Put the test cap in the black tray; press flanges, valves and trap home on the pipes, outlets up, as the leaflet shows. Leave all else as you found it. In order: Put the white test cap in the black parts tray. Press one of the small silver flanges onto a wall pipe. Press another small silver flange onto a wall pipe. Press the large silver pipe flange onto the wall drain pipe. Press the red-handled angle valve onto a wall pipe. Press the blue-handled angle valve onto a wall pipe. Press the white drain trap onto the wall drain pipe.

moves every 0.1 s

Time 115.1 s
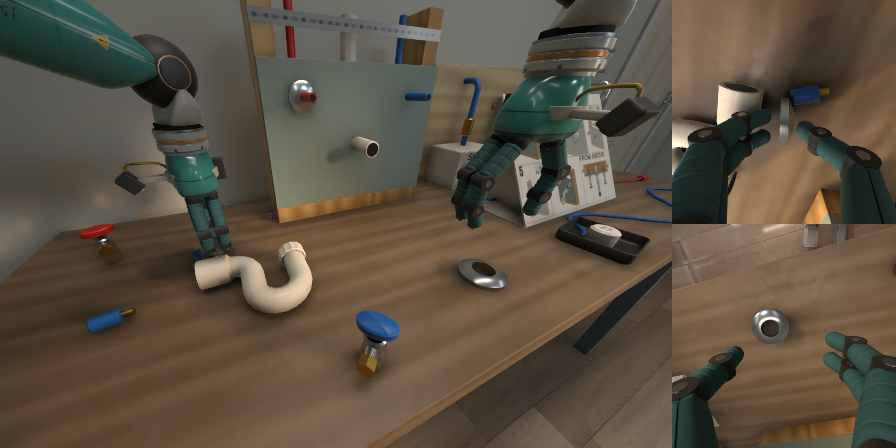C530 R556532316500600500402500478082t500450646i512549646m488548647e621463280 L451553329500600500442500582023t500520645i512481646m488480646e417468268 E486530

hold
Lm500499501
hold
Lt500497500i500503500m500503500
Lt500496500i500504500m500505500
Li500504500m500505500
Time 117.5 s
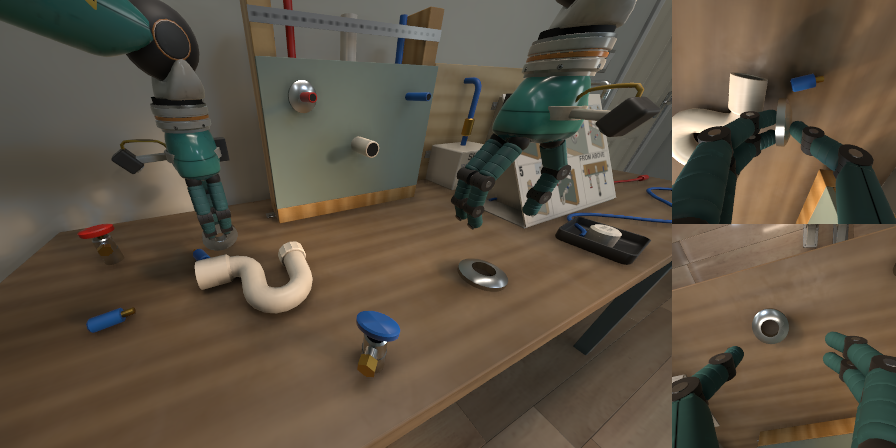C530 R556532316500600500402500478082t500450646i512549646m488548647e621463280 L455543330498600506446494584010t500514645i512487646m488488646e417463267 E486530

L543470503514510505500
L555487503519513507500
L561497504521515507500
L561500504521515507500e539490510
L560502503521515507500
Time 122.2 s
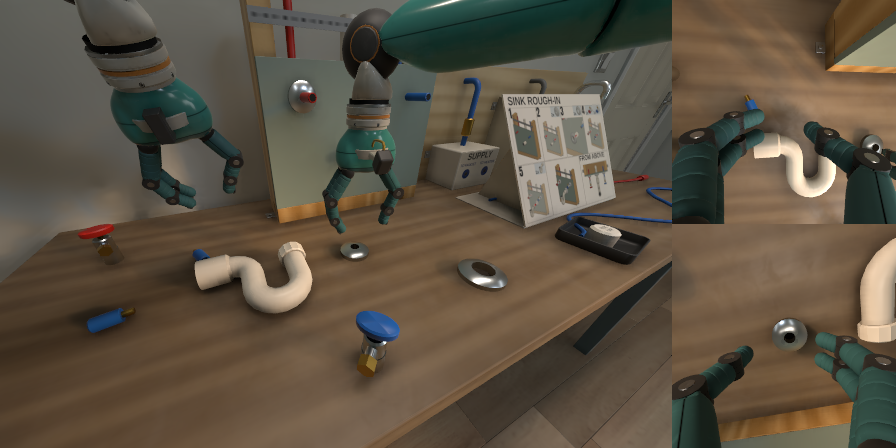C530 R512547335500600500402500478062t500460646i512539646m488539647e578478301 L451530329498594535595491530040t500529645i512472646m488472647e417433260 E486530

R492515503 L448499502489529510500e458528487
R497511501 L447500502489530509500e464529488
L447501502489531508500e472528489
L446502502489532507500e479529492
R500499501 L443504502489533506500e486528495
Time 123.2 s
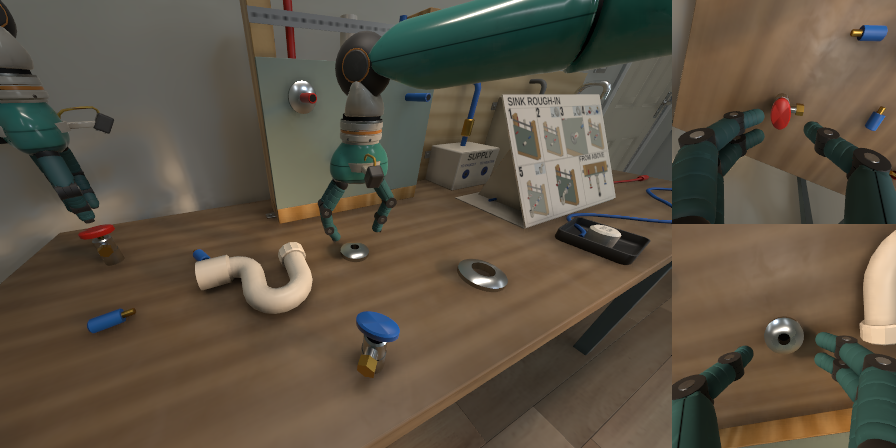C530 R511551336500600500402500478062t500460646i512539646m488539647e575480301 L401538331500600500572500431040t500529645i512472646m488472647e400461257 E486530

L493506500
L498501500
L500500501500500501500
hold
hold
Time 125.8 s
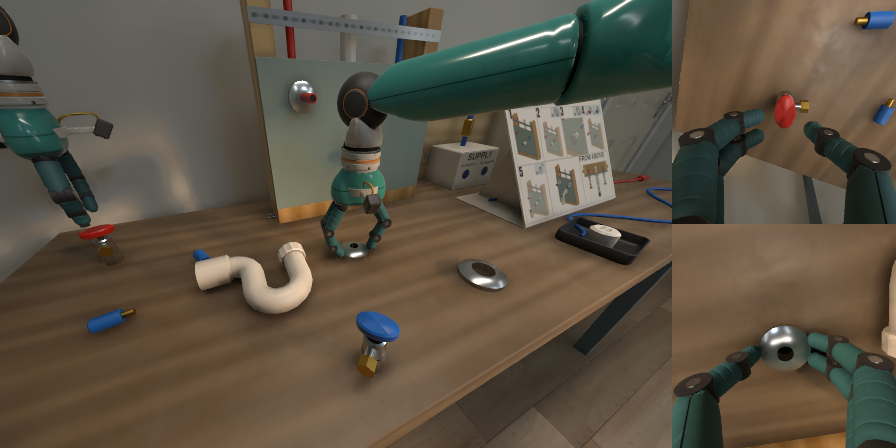C530 R511559336499600500402499478047t500468645i512531646m488532647e575486300 L400539331499600500570500429040t500529645i512472646m488472647e401463258 E486530

R509471506512500505500t500513497i500490498m500489498
R516462511521500510500e549477494
R523462516526500512500
R527466520526501512500
R529468523526501512500
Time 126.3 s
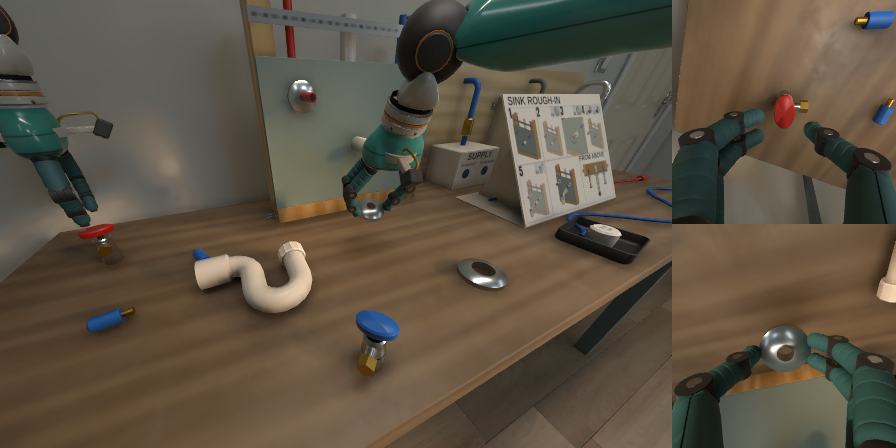C530 R520541344483591537403491477046t500468645i512531646m488532647e598476295 L400539331499600500570500429040t500529645i512472646m488472647e400463258 E486530

R530468524526500512500
R532467524526500512500
R534464523527500512500
R535462521527500511500
R536461520527500511500
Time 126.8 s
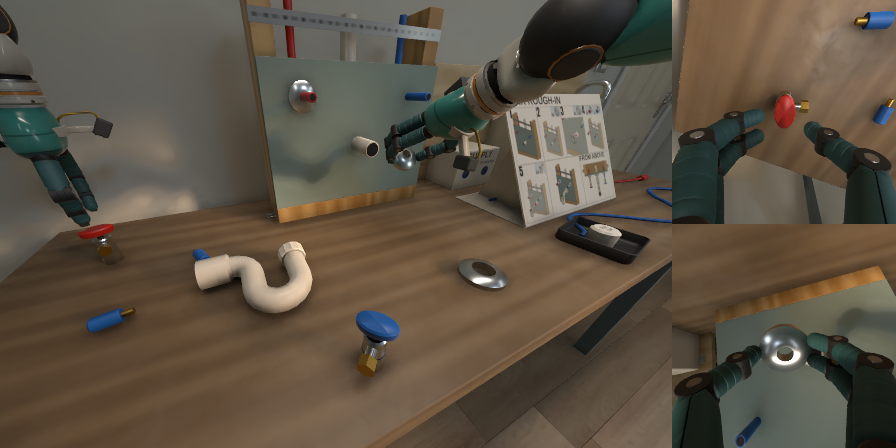C530 R537521358466557575406483471046t500468645i512531646m488532647e621473279 L400539331499600500570500429040t500529645i512472646m488472647e401463258 E486530

R535461521527500512500
R533463523526500512500
R525470526524501511500
R516479526520501509500
R508488523515501507500
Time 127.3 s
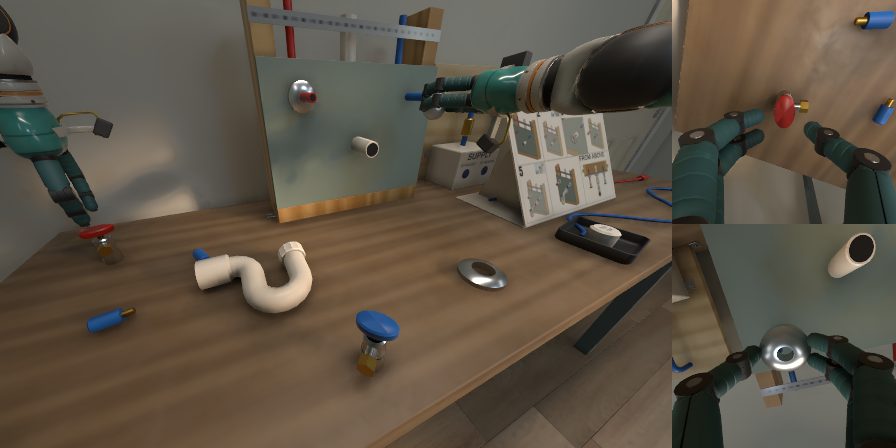C530 R551503369459515590410479462046t500468645i512531646m488532647e629484268 L400539331499600500570500429040t500529645i512472646m488472647e400463258 E486530

R504494519511501505500
R502498511506501503500
hold
R500500500
R500501500501500500500
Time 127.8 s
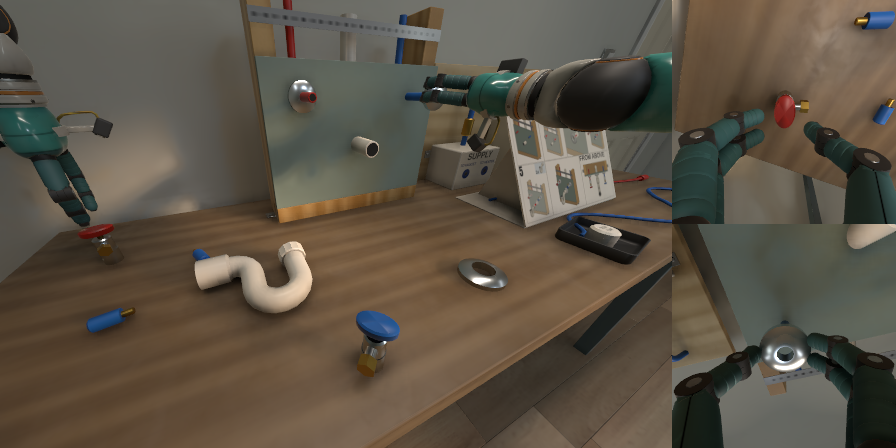C530 R553500376459501591411479460046t500468645i512531646m488532647e627493268 L400539331499600500570500429040t500529645i512472646m488472647e401463258 E486530

hold
hold
R497501504t500515496i500489498m500488497
R495502507t500517496i500488498m500486497
R495502508
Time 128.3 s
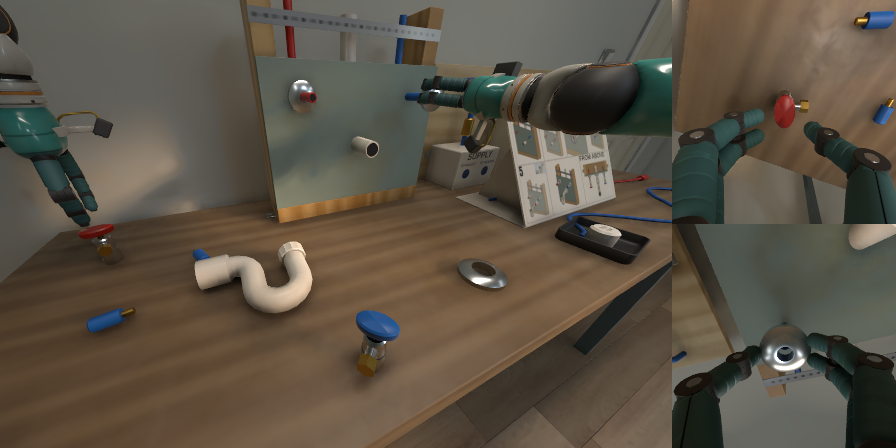C530 R552500377459500591411480460046t500468645i512531646m488531647e625495269 L400539331499600500570500429040t500529645i512472646m488472647e401463258 E486530

R497500507
R497500506t500517495i500487497
R498500505
R499500503
R499500501
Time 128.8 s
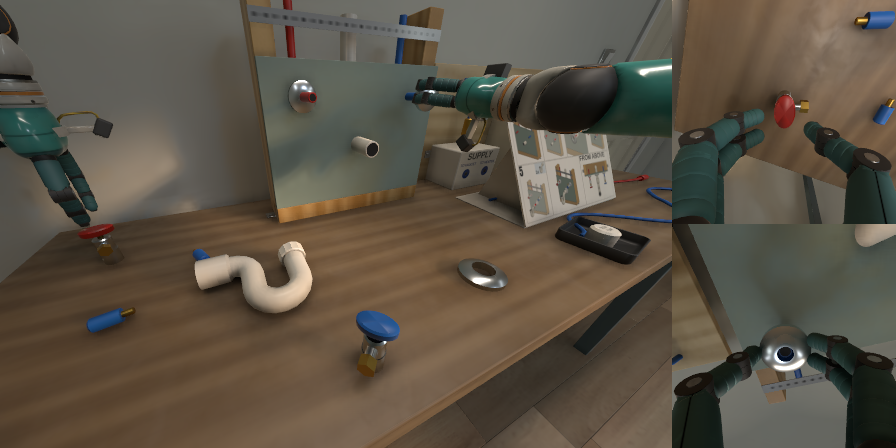C530 R550500380459500591411480460045t500469645i512531646m488531647e623496271 L400539331499600500570500429040t500529645i512472646m488472647e401463258 E486530

hold
hold
R495500512t500520494i500485496m500484496
R490500523t500522493i500483496m500482495
R488500527t500523493m500481495
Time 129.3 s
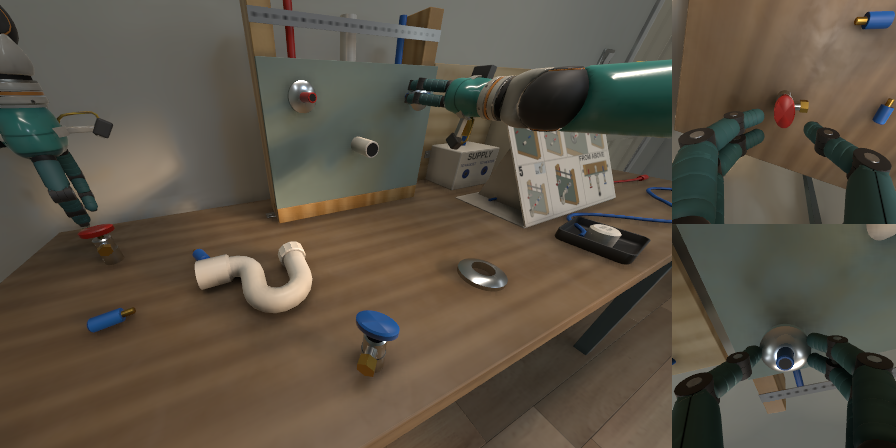C530 R547501387459500591411480460045t500469645i512530646m488531646e619496275 L400539331499600500570500429040t500529645i512472646m488472647e401463258 E486530

R489501525
R491500519i500483496
R494500512
R496500509
R496500510
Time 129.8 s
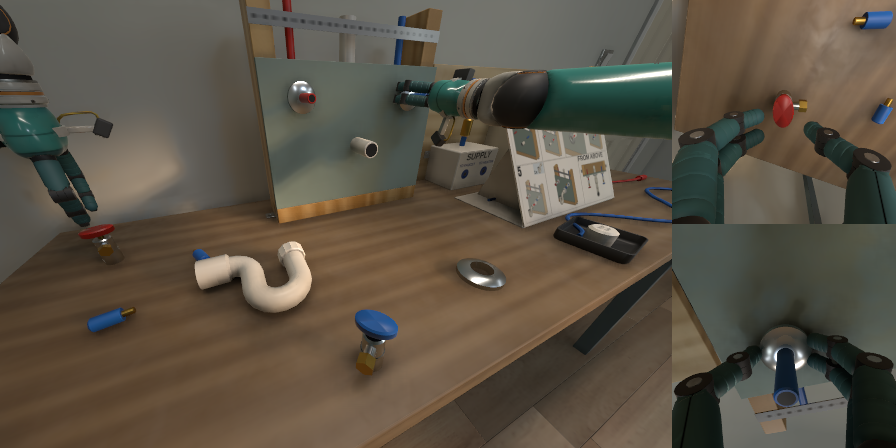C530 R544501394459500591411480460045t500469645i512530646m488531646e612498281 L400539331499600500570501429040t500529645i512472646m488472647e400463259 E486530

R496500510
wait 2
R498501505t500512497i500491498m500491498
R499501502t500501500i500500501m500500501
Rt500499500i500501500m500501500
R498500502t500498500i500503500m500503500
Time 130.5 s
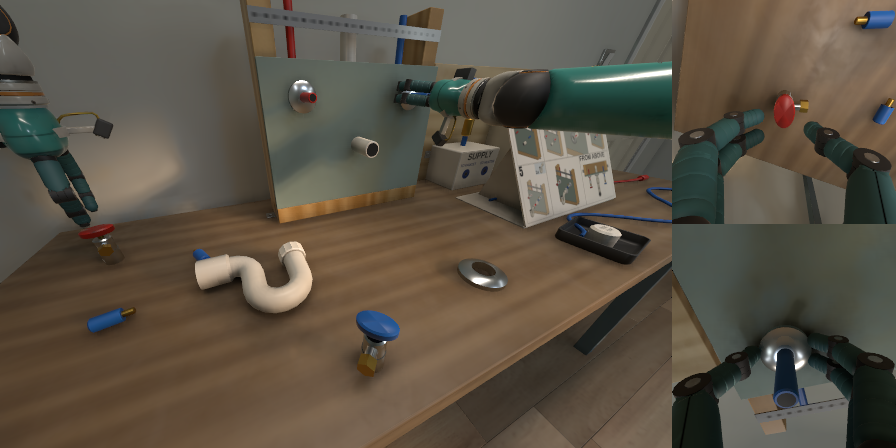C530 R544501394459500591411480460048t500467645i512532646m488533646e612497280 L400539331499600500570500429040t500529645i512472646m488472647e401463258 E486530

R499500502t500497500i500504500m500504500
R500500500t500492500i500509500m500508500
R503500491t500481500i500519500m500519500
R509500480i500518500m500518500
R515500467t500490500i500510500m500509500e527494478
R519501459498500499500t500498500i500502500m500501500
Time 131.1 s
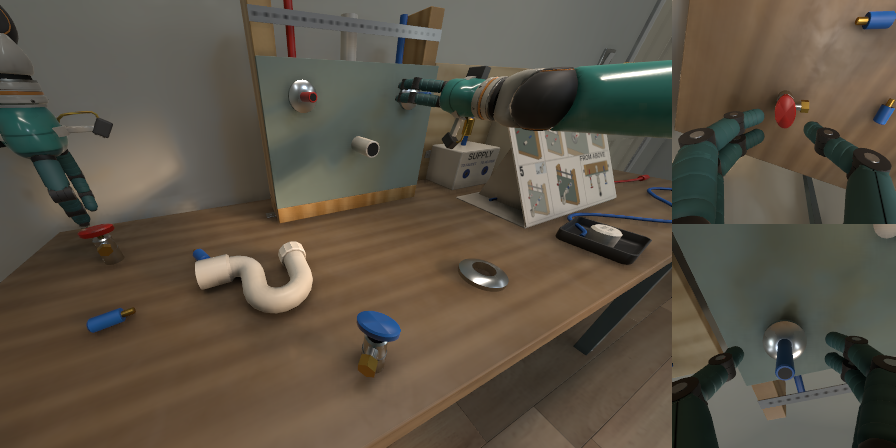C530 R548501385459500591411480460084t500449645i512550646m488551646e619496275 L400539331499600500570500429040t500529645i512472646m488472647e401463258 E486530

R517504456490500496500
R514511456480500491500
R511520460475500488500
R510528464472500488500
R508533465471500488500
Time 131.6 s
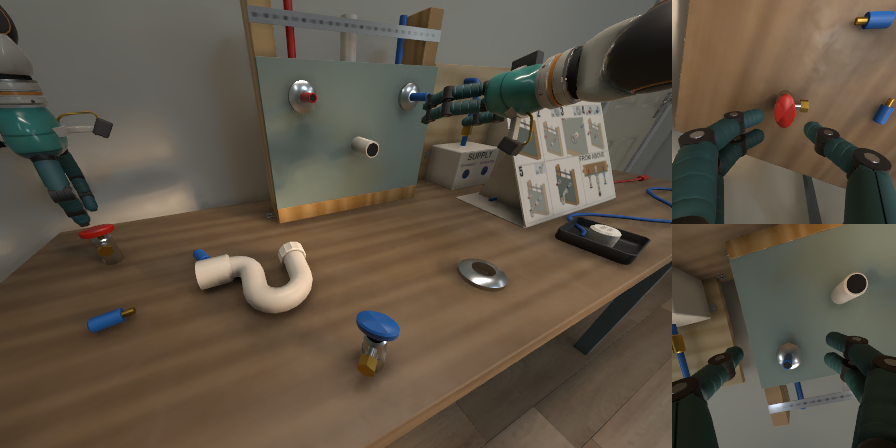C530 R555510363462537585407481467083t500450645i512549646m488549646e632468267 L400539331499600500570500429040t500529645i512472646m488472647e401463258 E486530

R506535465472500488500
R506535463472500487500
R506533462472500487500
R506531460472500488500
R506531459471500488500
